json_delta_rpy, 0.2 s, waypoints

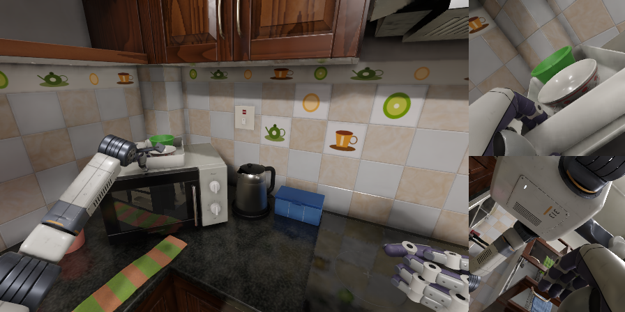R 359 -178 1187, 27 96 0, -96 27 0, 28, tips 15 25 124, 21 68 126, 4 69 125, -12 69 121, -28 71 109. L 820 401 1100, 46 9 -88, -83 -29 -47, 16, tips 15 -32 124, 24 -63 126, 7 -63 125, -10 -42 61, -22 -39 55. Base. Head 6 21. Camera 142 9 1407, 93 9 -35, 10 -100 0

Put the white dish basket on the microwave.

{"right": {"position": {"x": 30.8, "y": -7.0, "z": 40.0}, "rotation": {"roll": -0.1, "pitch": 0.0, "yaw": -0.1}, "grip": 0.31, "thumb": {"thumb_x": -0.9, "thumb_y": -0.7, "thumb_z": -0.9}, "index": {"index_x": 0.2, "index_y": 1.5, "index_z": 0.4}, "middle": {"middle_x": 0.0, "middle_y": -0.8, "middle_z": -0.1}, "ring": {"ring_x": 0.0, "ring_y": -0.1, "ring_z": 0.0}, "little": {"little_x": -0.1, "little_y": -0.2, "little_z": 0.0}}, "left": {"position": {"x": -10.0, "y": -1.0, "z": 40.0}, "rotation": {"roll": 0.1, "pitch": -0.3, "yaw": 0.1}, "grip": 0.20, "thumb": {"thumb_x": 0.6, "thumb_y": 3.2, "thumb_z": 1.2}, "index": {"index_x": 0.0, "index_y": 0.6, "index_z": 0.0}, "middle": {"middle_x": 0.0, "middle_y": 0.2, "middle_z": 0.1}, "ring": {"ring_x": 0.0, "ring_y": 1.7, "ring_z": 3.9}, "little": {"little_x": 0.7, "little_y": 0.8, "little_z": 3.5}}, "head": {"pan": -0.2, "tilt": -0.2}}
